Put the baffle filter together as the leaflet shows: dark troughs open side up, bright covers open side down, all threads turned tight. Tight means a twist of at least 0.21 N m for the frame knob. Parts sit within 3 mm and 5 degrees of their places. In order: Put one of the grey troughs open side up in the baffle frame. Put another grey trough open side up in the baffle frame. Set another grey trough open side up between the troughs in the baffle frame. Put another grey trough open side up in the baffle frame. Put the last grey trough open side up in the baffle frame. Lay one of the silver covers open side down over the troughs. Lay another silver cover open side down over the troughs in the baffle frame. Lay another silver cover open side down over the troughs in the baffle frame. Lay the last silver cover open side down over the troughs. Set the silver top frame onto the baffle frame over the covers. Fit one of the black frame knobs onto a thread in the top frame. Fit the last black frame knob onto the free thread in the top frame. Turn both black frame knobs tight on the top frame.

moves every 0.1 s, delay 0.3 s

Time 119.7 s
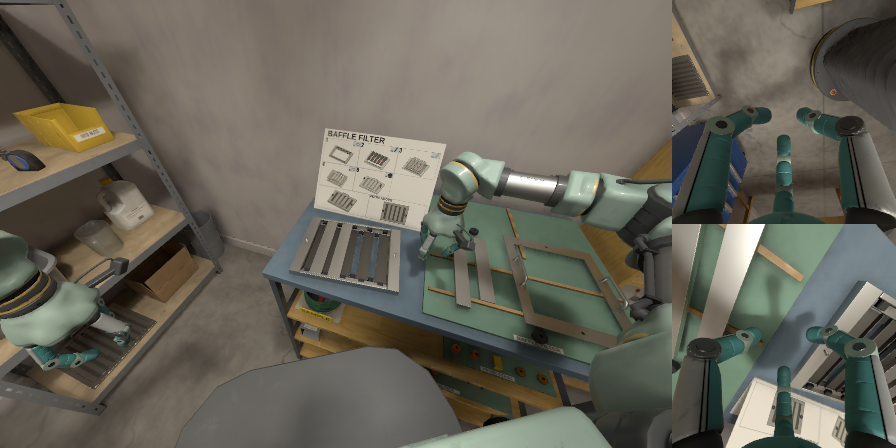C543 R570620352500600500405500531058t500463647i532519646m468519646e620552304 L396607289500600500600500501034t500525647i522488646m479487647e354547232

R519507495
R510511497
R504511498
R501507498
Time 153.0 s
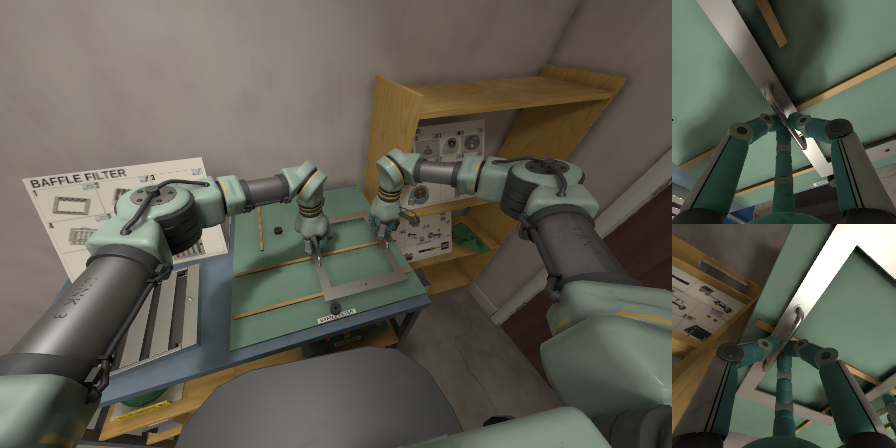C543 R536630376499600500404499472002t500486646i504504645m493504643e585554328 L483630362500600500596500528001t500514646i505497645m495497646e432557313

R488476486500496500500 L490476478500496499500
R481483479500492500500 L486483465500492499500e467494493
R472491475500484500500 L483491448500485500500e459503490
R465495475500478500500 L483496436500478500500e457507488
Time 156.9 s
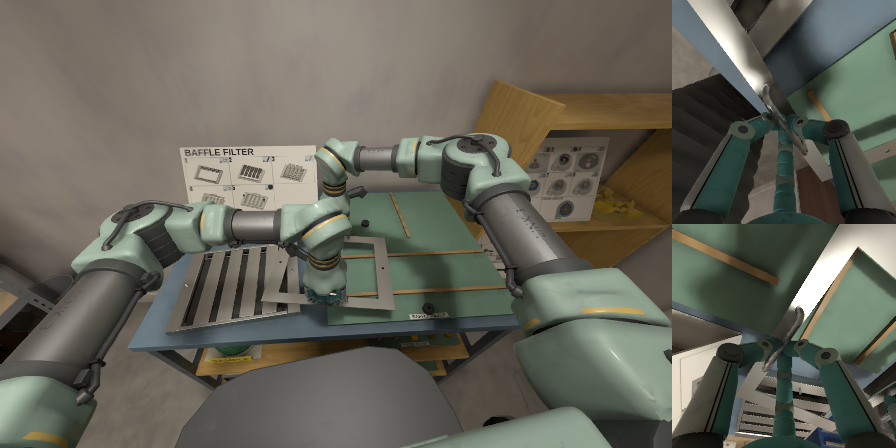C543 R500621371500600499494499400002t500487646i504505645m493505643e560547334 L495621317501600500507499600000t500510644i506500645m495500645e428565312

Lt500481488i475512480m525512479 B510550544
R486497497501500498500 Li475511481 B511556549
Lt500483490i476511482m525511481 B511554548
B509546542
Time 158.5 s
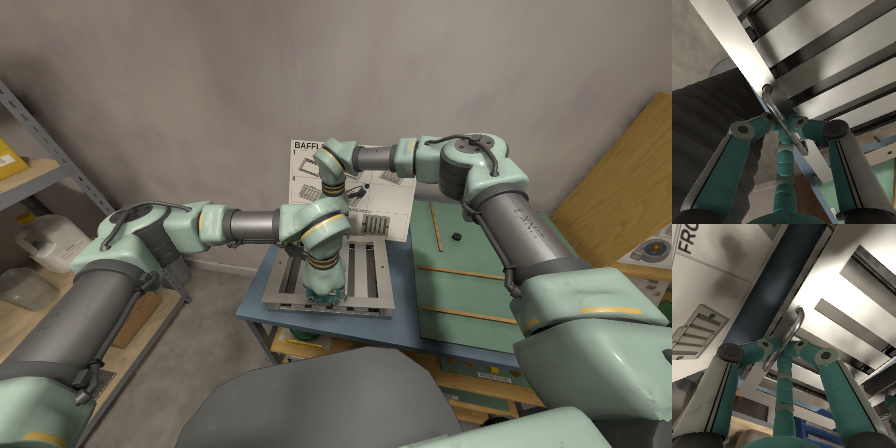C543 R498621371500600499494499400002t500487646i504505645m493505643e556547334 L494621317500600500507500600000t500510644i505500645m495500645e424565311

R501501499502500500500 L501504499
R501502499 L500506499502500501500
R501503499502500501500 L500506499502501501500
R501502499502501501500 L501506499503501501500
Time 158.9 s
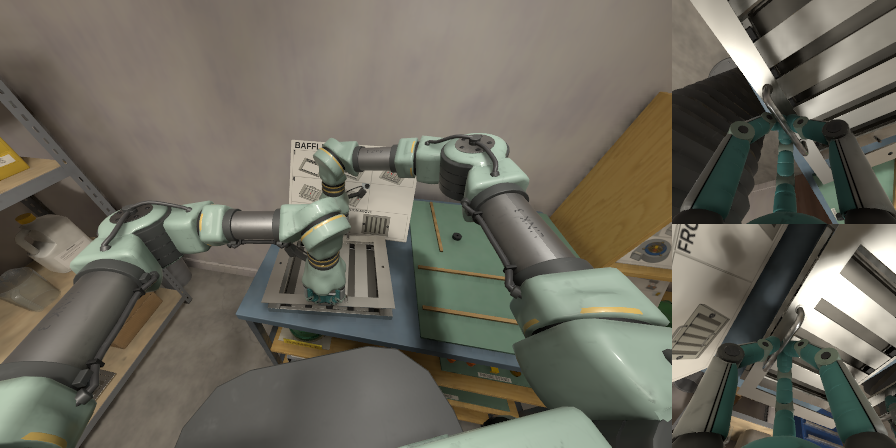C543 R498621371500600500494500400002t500487646i504505645m493505643e556547334 L494622317500600501507499600000t500510644i505500645m495500645e424565311

R502502499503501501500 L501506499
R502502499 L501506499502500500500
R502502499502500500500 L501505499502500500500
L501503499
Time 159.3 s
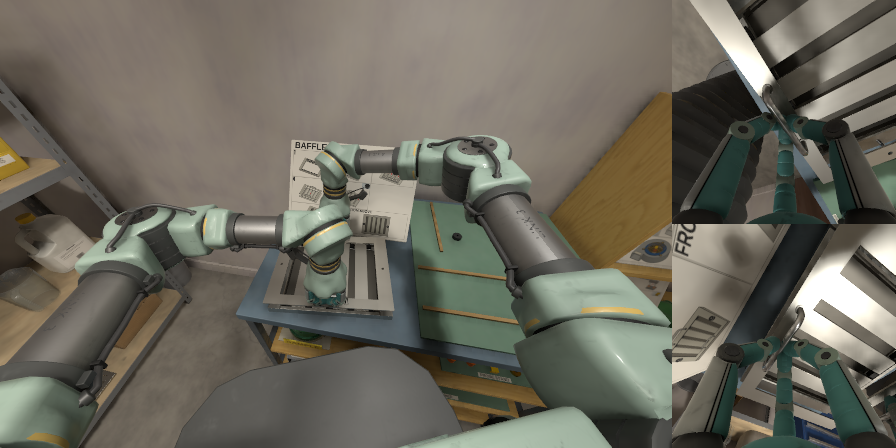C543 R499623371499600502493502400002t500487646i504505645m493505643e558548334 L494624317499600503508497600000t500510644i505500645m495500645e425566311

R500499498501500500500
hold
hold
hold
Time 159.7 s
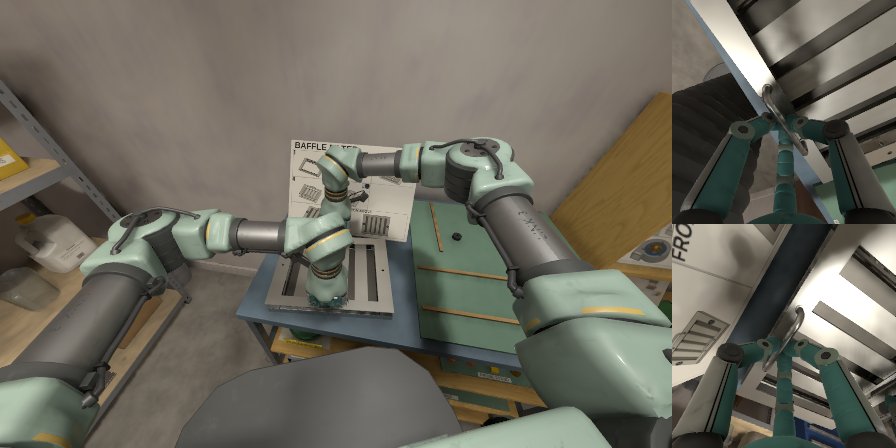C543 R499624372499600504493504400002t500487646i504505645m493505643e559548334 L495627317499600505508495600000t500510644i505500645m495500645e425567311

hold
hold
R499498499
hold
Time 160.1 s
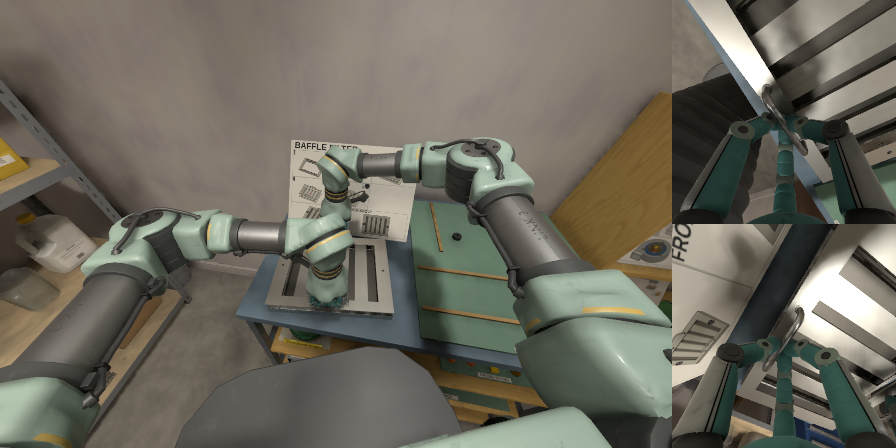C543 R499624371499600505493505400002t500487646i504505645m493505643e559548334 L495627317499600505508495600000t500510644i505500645m495500645e425568311

hold
R499497498
hold
hold
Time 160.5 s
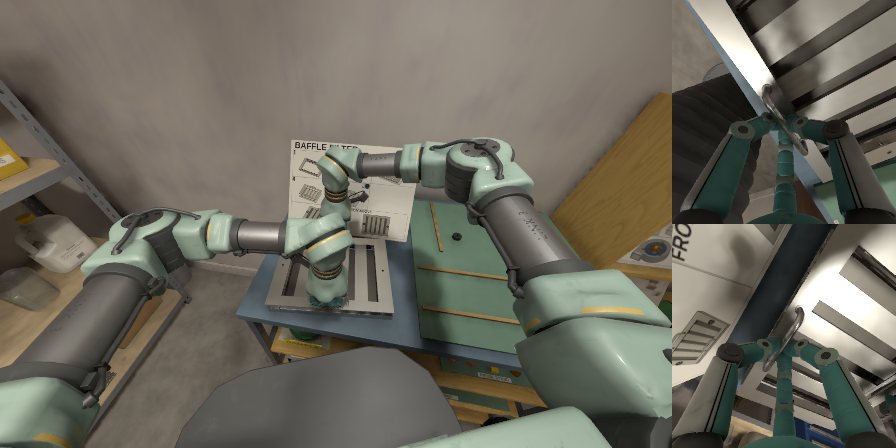C543 R499624372499600505493504400002t500487646i504505645m493505643e559548334 L495627317499600505508495600000t500510644i505500645m495500645e425568311

R500499499
L499498500
R501500500499500500500 L500499500
R501500500 L500499500499500499500
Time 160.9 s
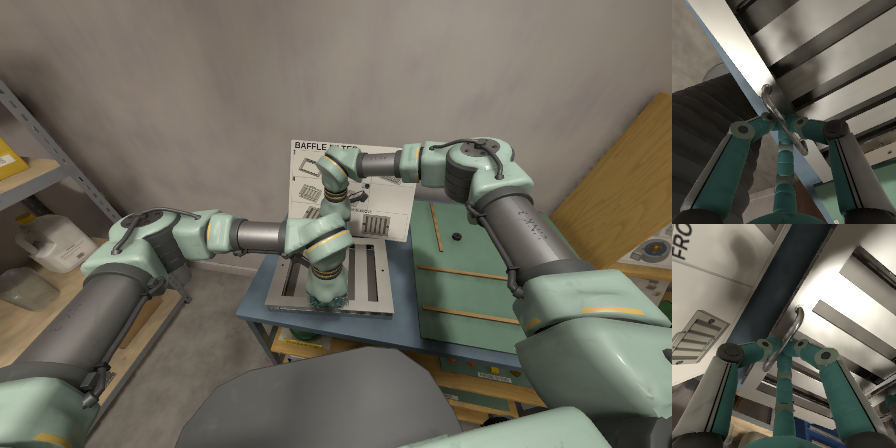C543 R499624371499600505493505400002t500487646i504505645m493505643e559548334 L495627317499600505508495600000t500510644i505500645m495500645e425568311

R500502499499501499500 L500502499
R500504499 L499504499
R500506498 L499506498
R500506498 L499506499
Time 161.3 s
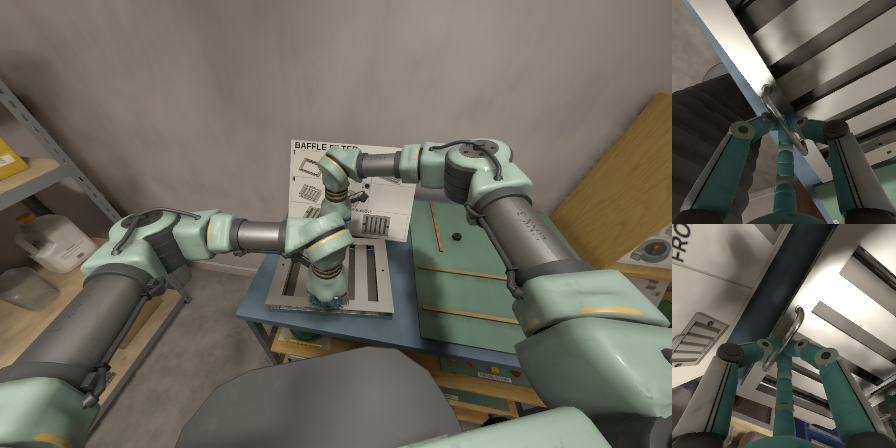C543 R499625372499600504493503400002t500487646i504505645m493505643e559549334 L495627318500600504508496600000t500510644i505500645m495500645e425568311

R500506498 L500506499
R500506499 L500506499
hold
hold
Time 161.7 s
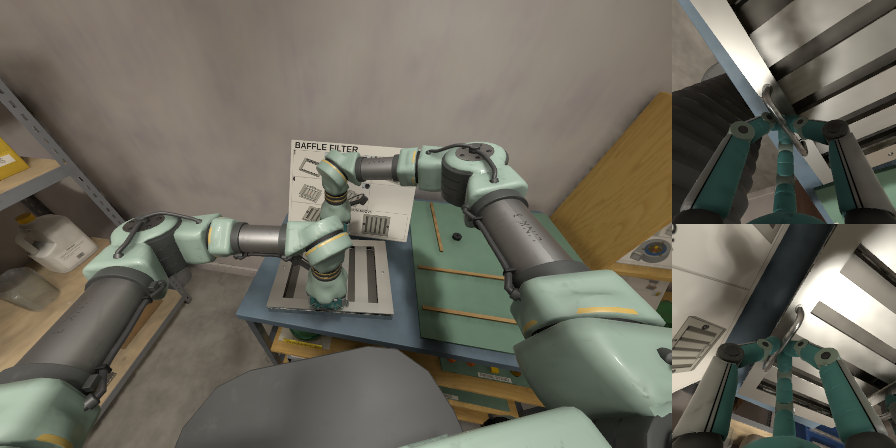C543 R499627372500600503492503400002t500487646i504505645m493505643e558550334 L495630318500600504508496600000t500510644i505500645m495500645e425570311

hold
R500500498t500516492i483488487m515491490 L500499499m524511481
Rt500505497i494496496m505497497 Lt500491494i485506489m515506488
R500499499t500499500i501500500m499500500 Lt500506500i503495499m497495498
Rt500498500i502501500m498501500 Lt500516502i516488502m483488501
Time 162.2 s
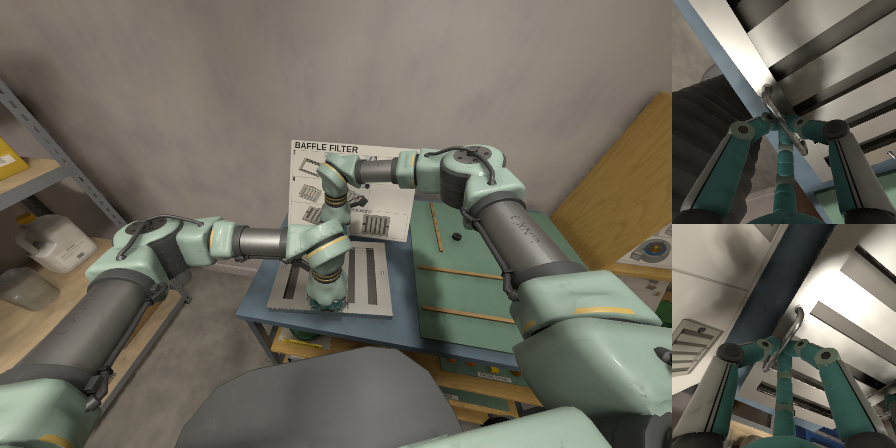C543 R499629372500600503492503400002t500487646i504505645m493505643e558551334 L495632318500600504508496600000t500510644i505500645m495500645e425571311

Rt500497500i502501500m497501500 Lt500516502i517488502m483488502
Rt500497500i503502500m497502500
Rt500488500i517508500m487507502
Rt500491500i517508500m486507502
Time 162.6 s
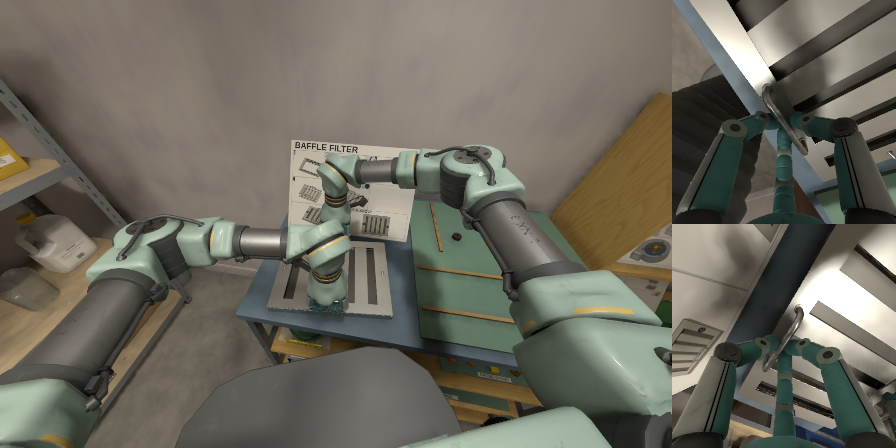C543 R499629372500600503492503400008t500484647i506506646m492506644e558552334 L495632318500600504508496600017t500520645i513493645m487493645e425571311

Ri513505501m490505502 Lm499499500
Ri505502501
hold
L499498498
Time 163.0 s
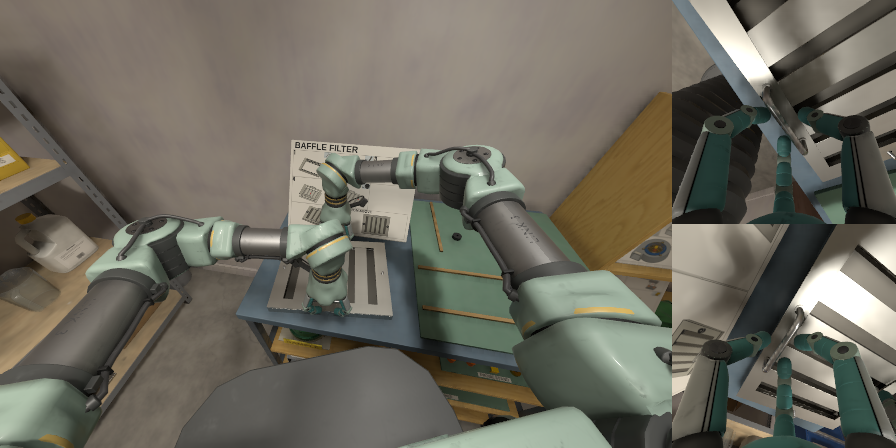C543 R499629372500600503492503400033t500474647i520513646m480512645e558552334 L495632318500600504508496600037t500527646i523487646m478487647e425571311

R500497498 L499497498
R500493498 L499493498
R500487498 L500488499
R503480497 L503479500
R509476495500499500500 L508472503
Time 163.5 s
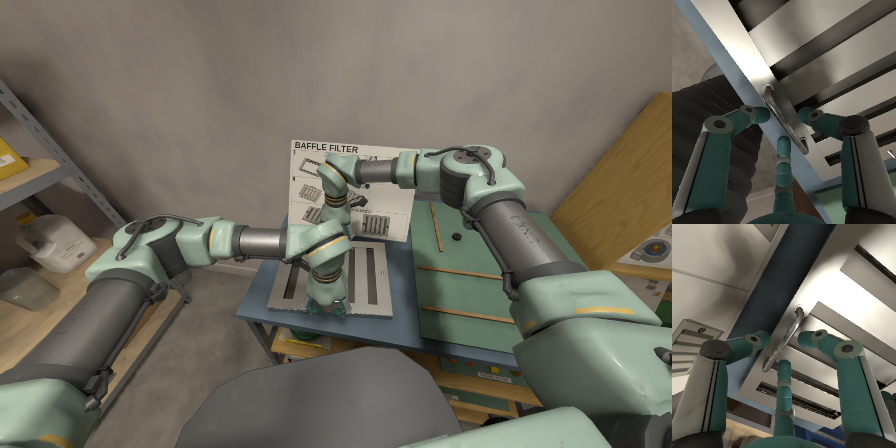C543 R499629372500600503492503400037t500473647i523514647m478513646e558552334 L495631318500600504508496600037t500527646i523487646m477487647e425571311

R522479492 L518473509
R535486489 L529479517499500500500
R552494488499499500500 L541488525498500500500
R564497489 L547494530497499500500
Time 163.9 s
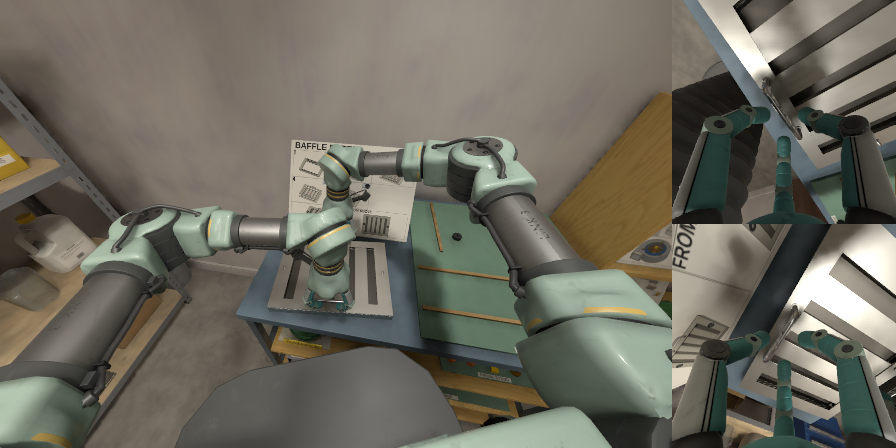C543 R502622371500600504493504400037t500473647i523514647m478513646e560548334 L496624318500600504508496600037t500527646i523487646m477487647e426566312

R572499491499498500500 L545497529
R575499493 L537499523499499500500
R576498497499498499500 L524499515
R575498501499498499500 L512498508500500499500
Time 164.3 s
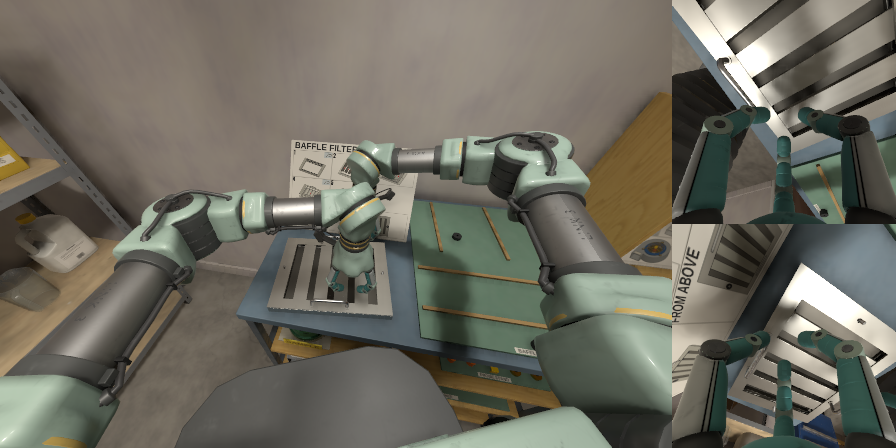C543 R520620368499600503494503400037t500473647i523514647m478513646e576545330 L511620328500600501508499600037t500527646i523487646m477487647e439562314

R574498505499498499500 L504498503
R574498509499498500500
R574498513
R574499516499498499500
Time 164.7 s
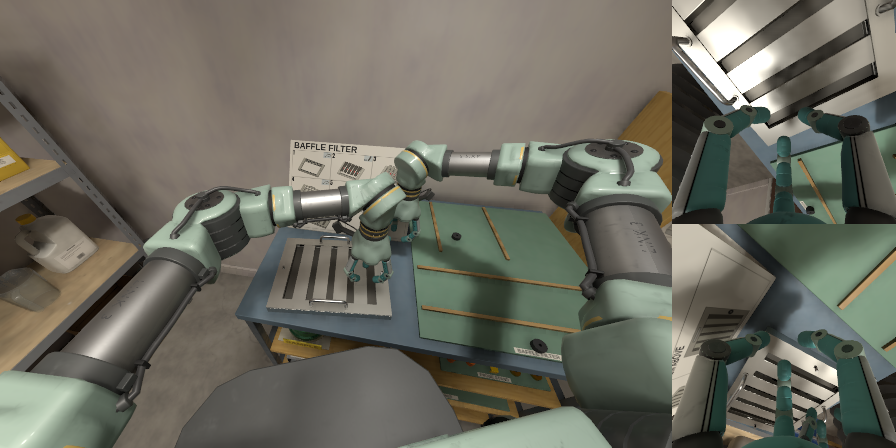C543 R544620367499600502496502400037t500473647i523514647m478513646e596544322 L518620333499600500507500600037t500527646i523487646m477487647e451560314

R571499519
R567498520500498499500
R558498520
R549498518500498499500
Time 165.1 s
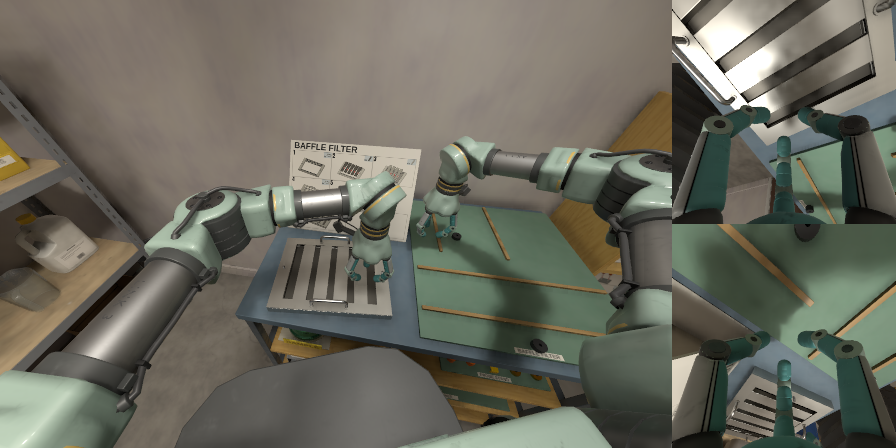C543 R574620373499600501498501400037t500473647i523514647m478513646e609545313 L519620334500600500507500600037t500527646i523487646m477487647e451561314

R536501514
R525504510
R515510506
R508513502
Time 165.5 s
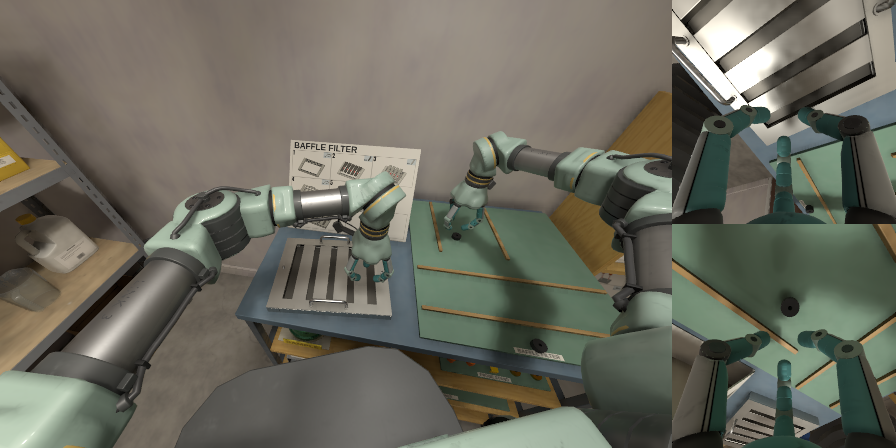C543 R595620380499600500500500400037t500473647i523514647m478513646e611546311 L519620334500600500507500600037t500527646i523487646m477487647e451561314

R502512500
R500507499
R499502498500500500500
R499499498
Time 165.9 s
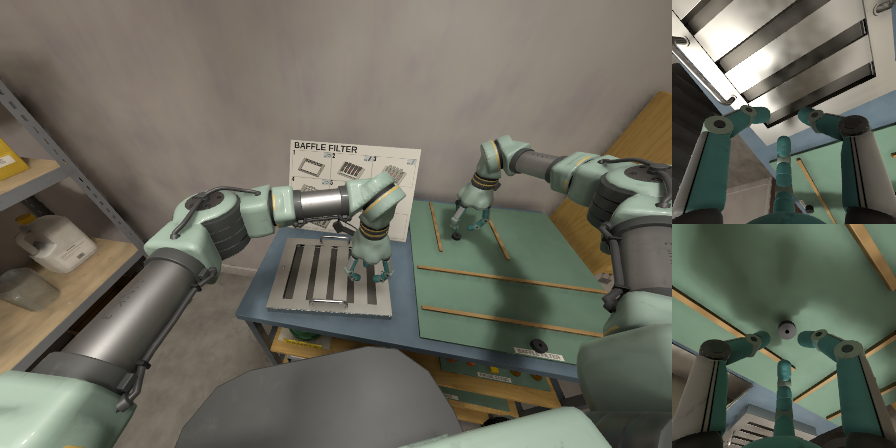C543 R601624382500600500501500400037t500473647i523514647m478513646e609549313 L519620334500600500507500600037t500527646i523487646m477487647e451561314

hold
hold
hold
hold
R499505497t500499500i501500500m498501501
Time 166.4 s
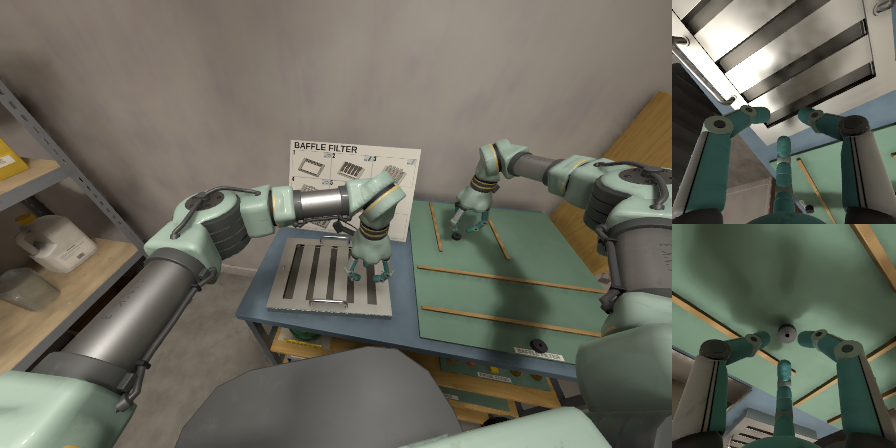C543 R601626383500600500501500400037t500473647i523514647m478513646e609550314 L519620334500600500507500600037t500527646i523487646m477487647e451561314

R500512495
R500518494
R500518495m499500500
R499516496
R499514497
R499508498
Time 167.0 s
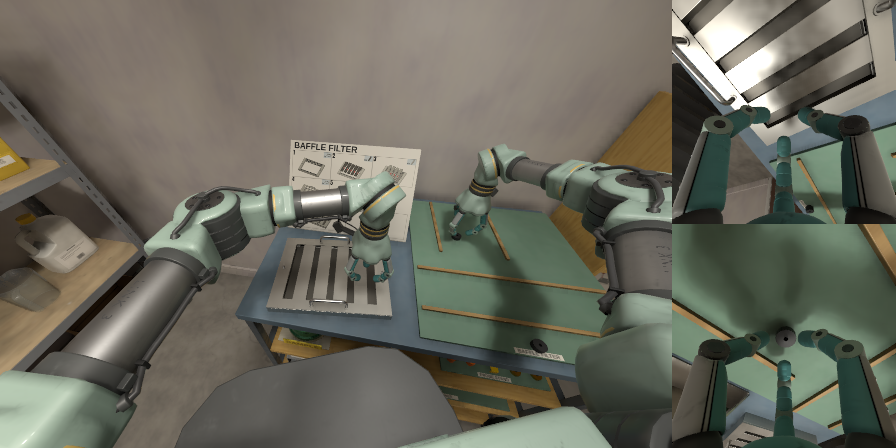C543 R601630382500600500501500400039t500472647i524514647m476514647e609552313 L519620334500600500507500600037t500527646i523487646m477487647e451561314

hold
hold
hold
hold
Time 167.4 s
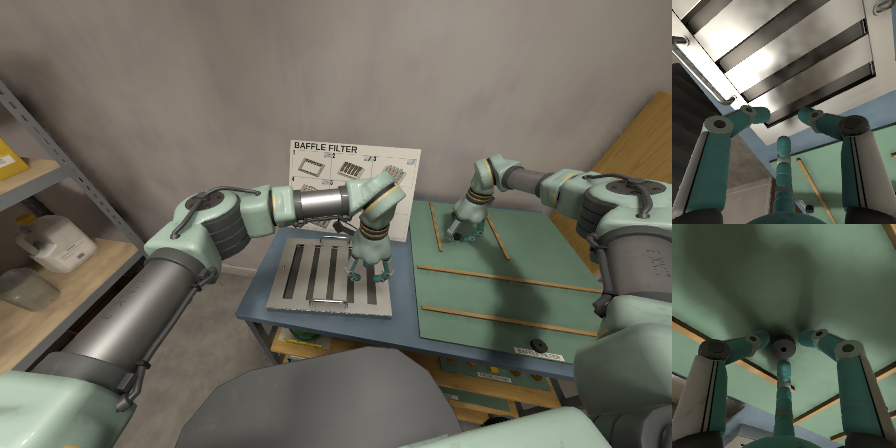C543 R601636381500600500501500400039t500472647i524514647m476514647e609555313 L519620334500600500507500600037t500527646i523487646m477487647e451561314

hold
hold
R499497498
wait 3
Rt500504500i496498500m504498500 Lt500501500i501499500m499499500
Rt500505500i495497500m505497500
Rt500505500i495497500m505497500
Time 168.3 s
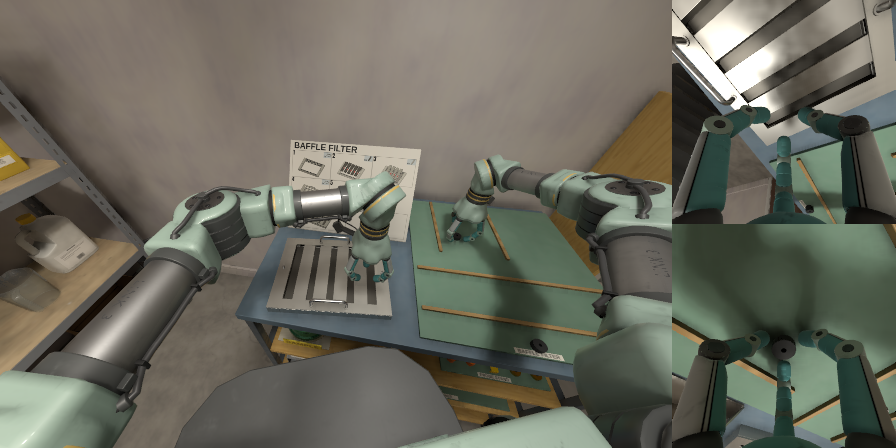C543 R601636381500600500501500400039t500472647i524514647m476514647e609555313 L519620334500600500507500600037t500527646i523487646m477487647e451561314

Rt500505500i495497500m505497500 Lm499500500
Rt500505500i495497500m505497500
Rt500505500i495497500m505497500
Rt500502499i497498498m503498498
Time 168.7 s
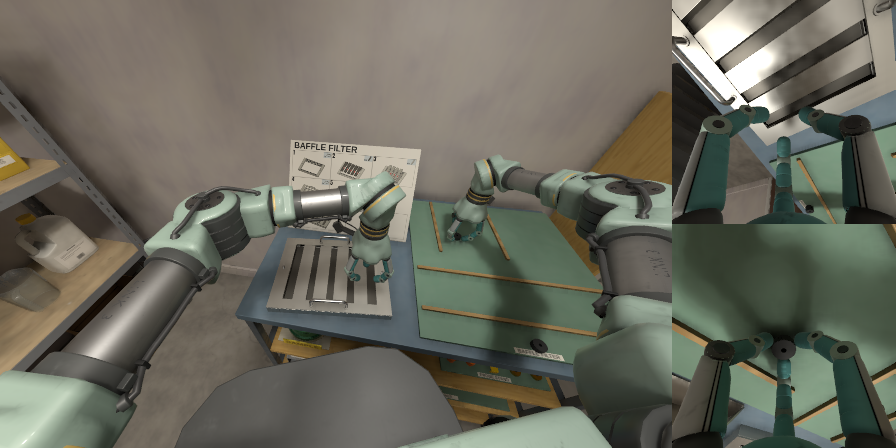C543 R601636381500600500501500400029t500478647i519511647m481511647e609555313 L519620334500600500507500600040t500528646i524486646m476486647e451561314

Rt500505497i492496496m507496496
Rt500509495i488493493m512493493
Rt500510495i487493493m513493493
R499497498t500509496
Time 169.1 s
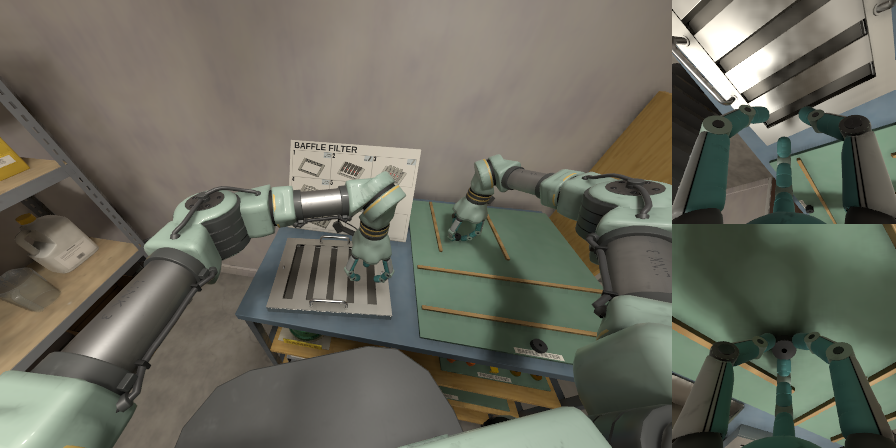C543 R601636381500600500501500400024t500480647i517510647m483510647e609555314 L519620334500600500507500600040t500528646i524486646m476486647e451561314

R499492498
R498485498
R496473498500498500500i488492493
R493463496500494500500
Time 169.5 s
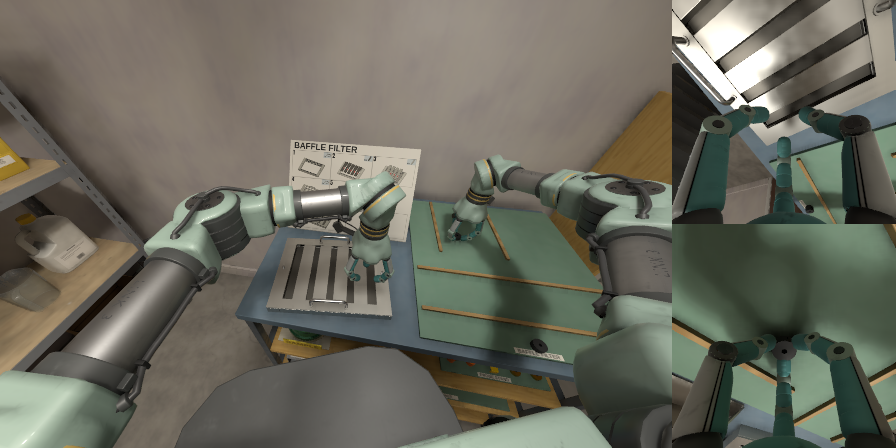C543 R601636381500600500501500400022t500481646i516509646m484509646e609555313 L519620334500600500507500600040t500528646i524486646m476486647e451561314

R484462492500486500500
R474468488500477499500e500479499
R462480484500467499500
R456489483500462500500
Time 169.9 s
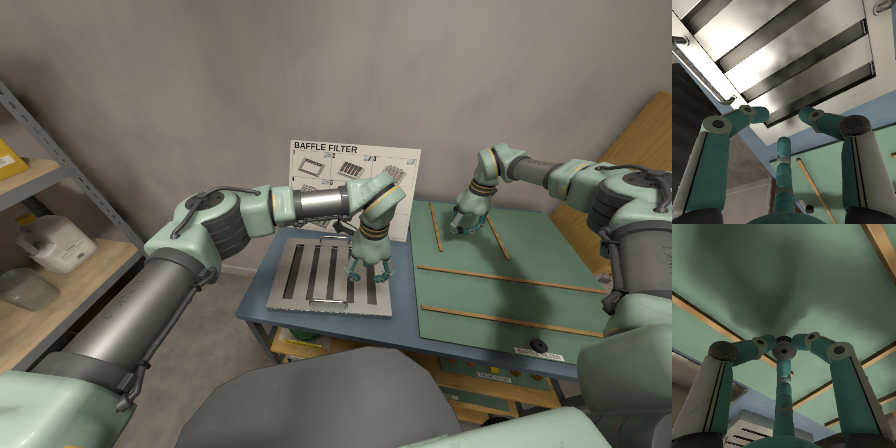C543 R600628381500600500504500400022t500481646i516509646m484509646e610551312 L519620333500600500507500600040t500528646i524486646m476486647e451561314

R457496483500463500500
R464498485500468500500
R475498489500478500500
R486498493500488501500
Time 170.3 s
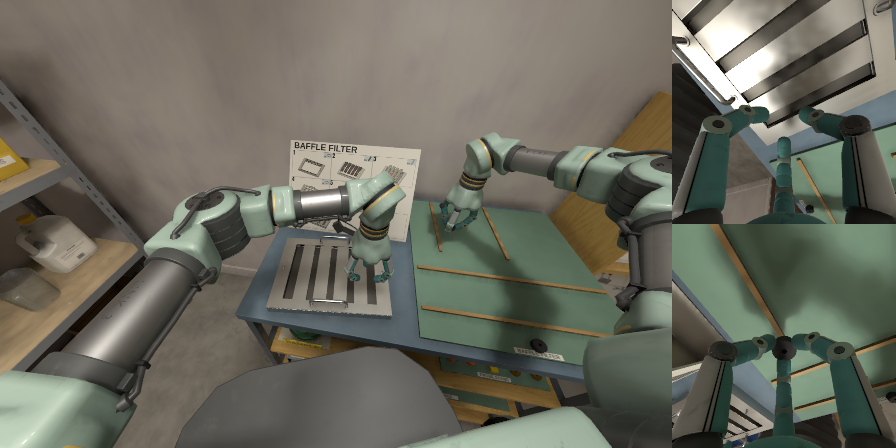C543 R589620377500600500538500408022t500481646i516509646m484509646e611544311 L519620334500600500507500600040t500528646i524486646m476486647e451561314

R494498497500495501500
hold
hold
hold
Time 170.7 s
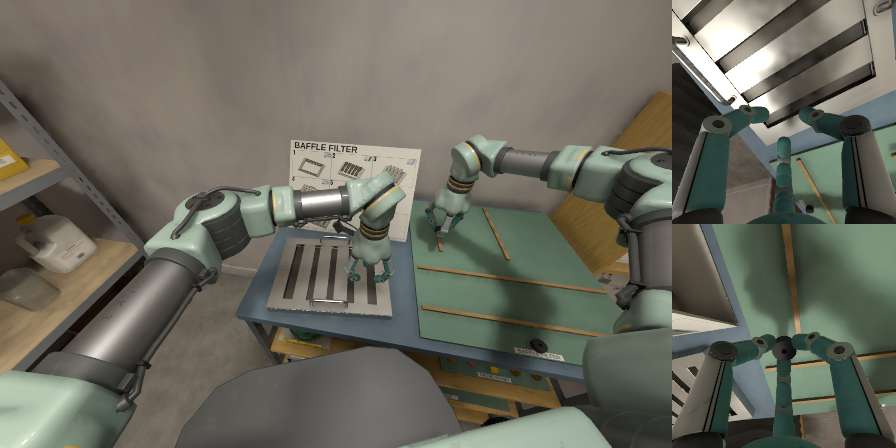C543 R579620373500600501565500424022t500481646i516509646m484509646e611543311 L519620334500600500507500600040t500528646i524486646m476486647e451561314

B500498497
B498493487
R500499498 B496484473
B493476458
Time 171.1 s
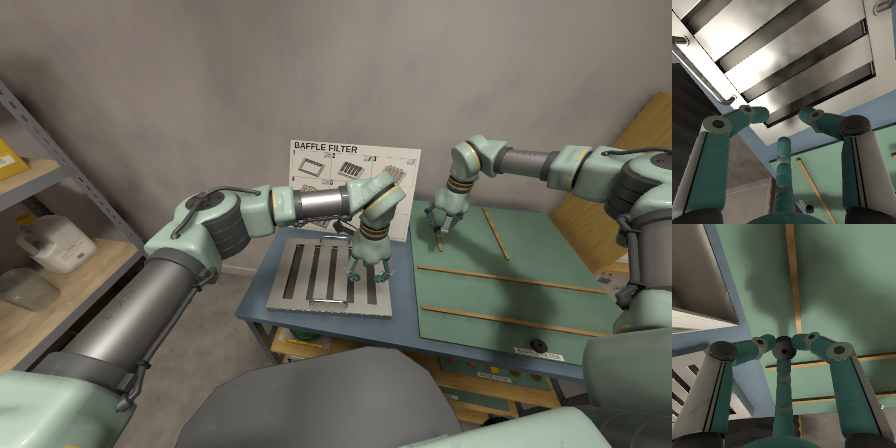C543 R579620373500600500566501425022t500481646i516509646m484509646e611543311 L519620334500600500507500600040t500528646i524486646m476486647e451561314

B491468446
B489463437
B488459431
B487458427
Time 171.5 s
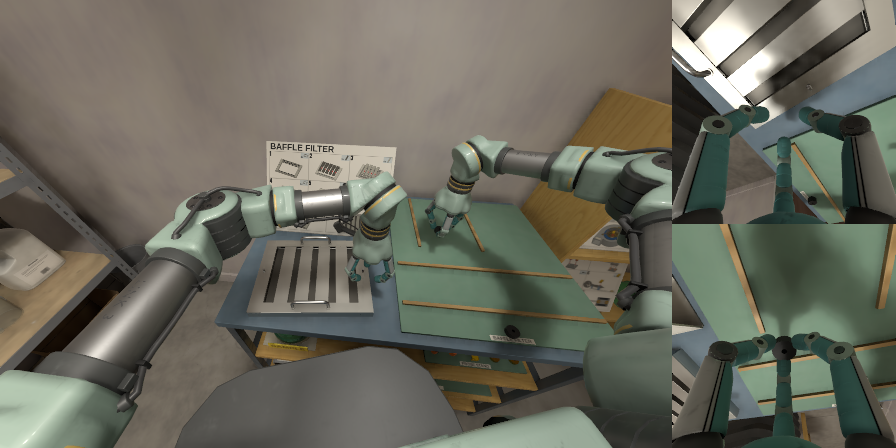C543 R580620372500600500566500425022t500481646i516509646m484509646e613543311 L520620333501600500507500600040t500528646i524486646m476486647e454561314

B487458426
B487460428
B488463434
R498497498500500499500 B490467443
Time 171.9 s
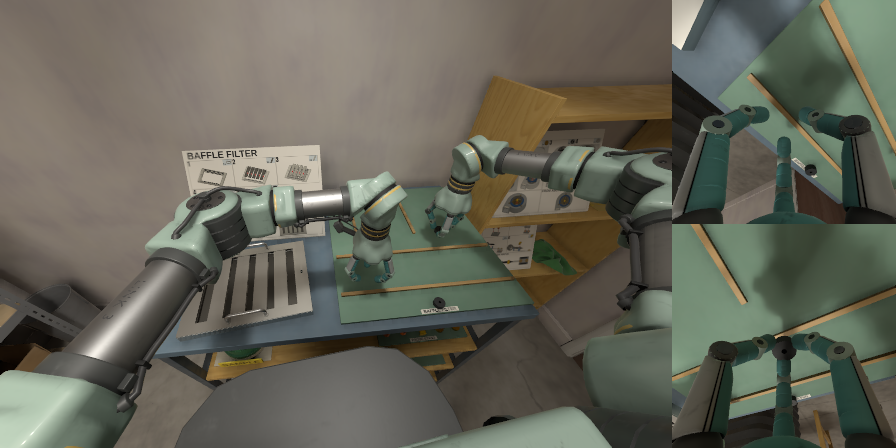C543 R579620372499600500566501425022t500481646i516509646m484509646e611543310 L519620333500600500507500600040t500528646i524486646m476486647e451560314

B492473454
B495481467
B497490482
hold
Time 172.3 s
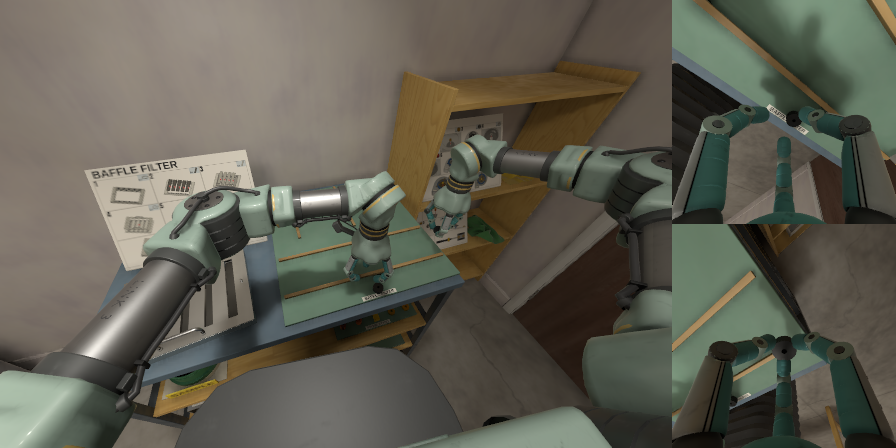C543 R578620373500600500566501425022t500481646i516509646m484509646e606543313 L518620333500600500507500600040t500528646i524486646m476486647e446561314

hold
hold
hold
hold
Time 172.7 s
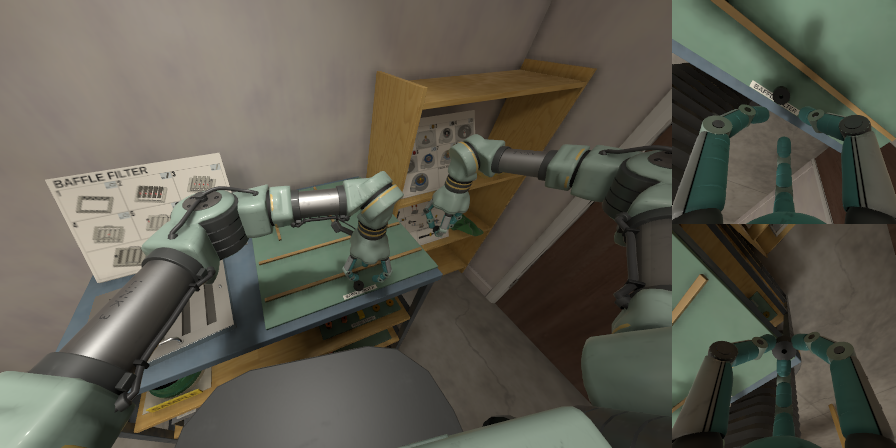C543 R577620373500600500566500425022t500481646i516509646m484509646e609543312 L518620334500600500507500600040t500528646i524486646m476486647e449561314

hold
hold
R497498499
hold
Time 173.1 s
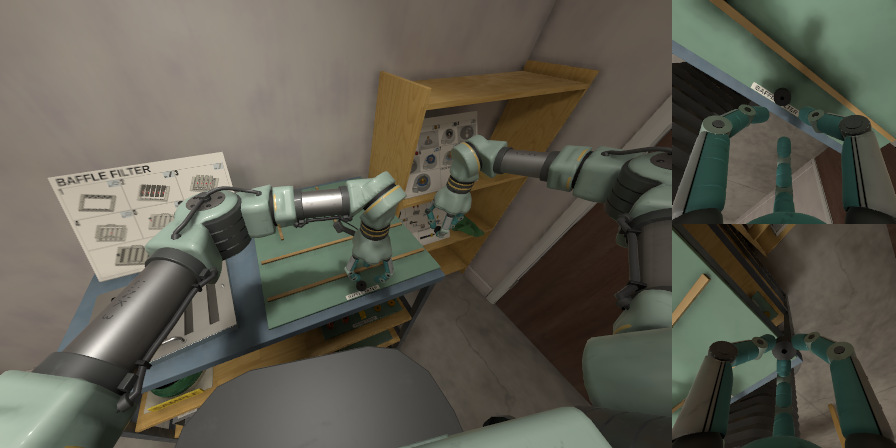C543 R579620373500600500566500425022t500481646i516509646m484509646e611543311 L519620334500600500507500600040t500528646i524486646m476486647e451561314

hold
hold
hold
R498498498500499500500 L496502500
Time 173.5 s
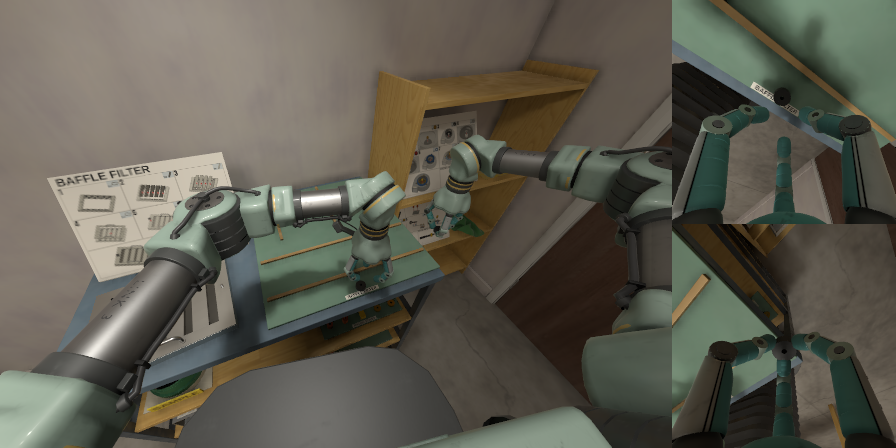C543 R578620373500600500566500425022t500481646i516509646m484509646e610543312 L519620334500600500507500600040t500528646i524486646m476486647e451561314

R495498497500496500500 L491505501500499500500
R488498495500491500500i487493494m512494495 L488511501
R480498492500484500500 L490514500500499500500
R471498488500475500500 L494512499
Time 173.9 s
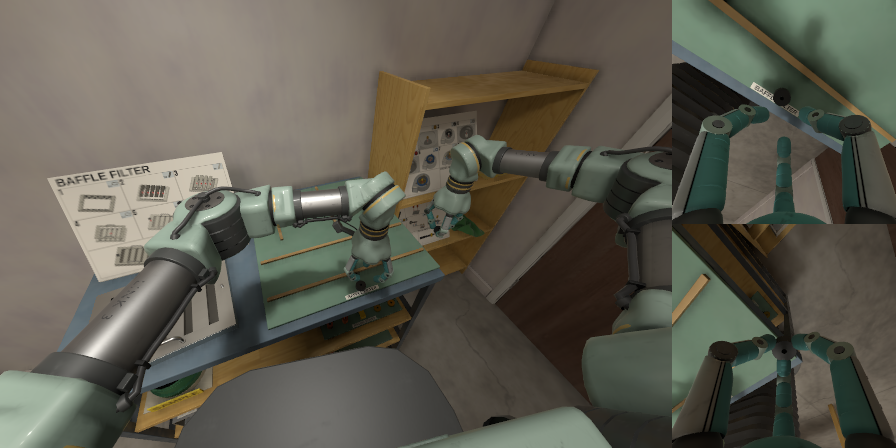C543 R579620373500600500566500425022t500481646i516509646m484509646e610543312 L519620334500600500507500600040t500528646i524486646m476486647e451561314

R464498485500468500500 L497507499
R460498483500465500500
R460499483500465500500 L499500499
R465499486500470500500
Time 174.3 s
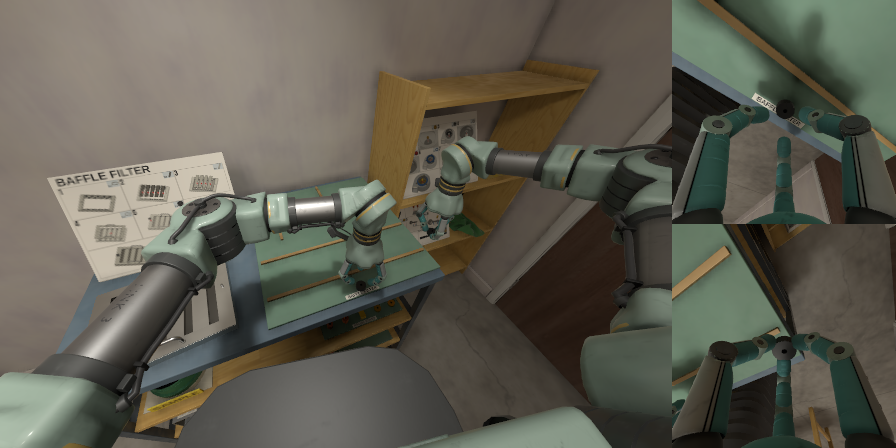C543 R571620370500600500582500442022t500481646i516509646m484509647e609543312 L516625334500600500506500600040t500528646i524486646m476486647e448564314

R472499489500476500500
R482498492500484500500
R490498495500491500500
hold
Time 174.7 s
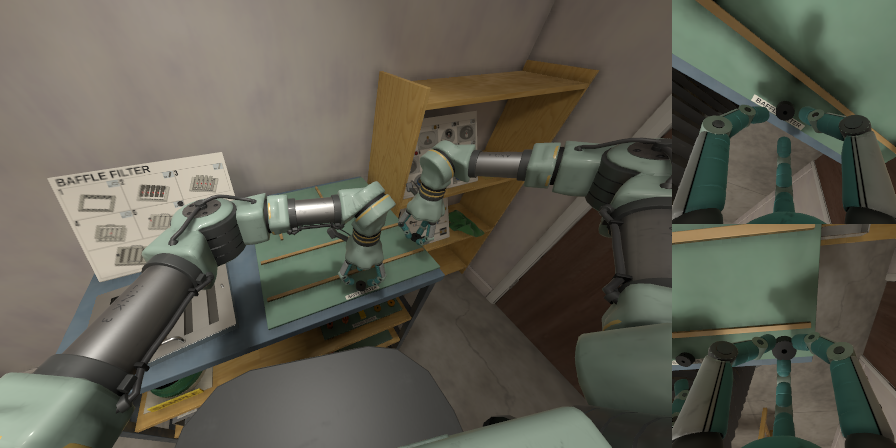C543 R559620366500600500597500476022t500481646i516509646m484509647e605541316 L516626335500600500506500600040t500528646i524486646m476486647e448564314

hold
hold
Rm513494494
hold
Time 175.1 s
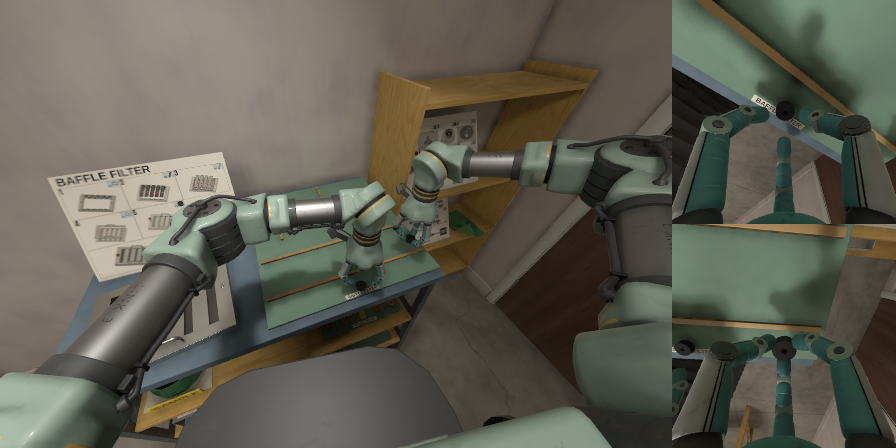C543 R554620364500600500600500491022t500481646i516509646m484509647e603541317 L516626335500600500506500600040t500528646i524486646m476486647e448564314

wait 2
R500499498 L500506498
L502513498
L502519498
R499499499 L502519498
